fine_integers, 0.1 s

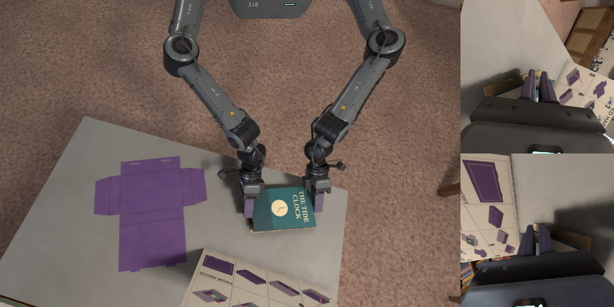R 782 -139 44, 74 -6 -67, -67 -1 -74, 12. L 780 97 43, 74 7 -67, 67 0 74, 12. Base. Camera 908 -254 890, -37 8 -93, 8 100 6
78203,-13859,4388,-17310,17537,-8299,1223,77961,9738,4335,17151,17731,8387,1238,0,0,0

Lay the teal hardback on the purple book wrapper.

78135,-12854,5089,-17277,17507,-8176,1240,77831,8757,5037,17098,17728,8265,1240,-2,-21,-1
